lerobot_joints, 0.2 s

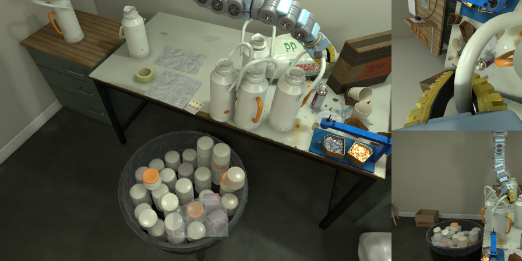R joints 2 19 -1 9 20 -18 47, 932 72 375, 63 28 -73, -56 -49 -67, 0. Torso joints 484. Base. Camera 871 -989 1088, -30 54 -78, 89 45 -3
{"j1.pos": 2.5, "j2.pos": 18.9, "j3.pos": -1.0, "j4.pos": 9.3, "j5.pos": 19.7, "j6.pos": -18.4, "j7.pos": 46.6, "grip.pos": 0, "t1.pos": 483.8, "forward.pos": 0.0, "left.pos": 0.0, "turn_left.pos": 0.0}

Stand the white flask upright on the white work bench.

{"j1.pos": 2.5, "j2.pos": 18.9, "j3.pos": -1.0, "j4.pos": 9.3, "j5.pos": 19.8, "j6.pos": -18.4, "j7.pos": 46.6, "grip.pos": 43, "t1.pos": 483.8, "forward.pos": 0.0, "left.pos": 0.0, "turn_left.pos": 0.0}
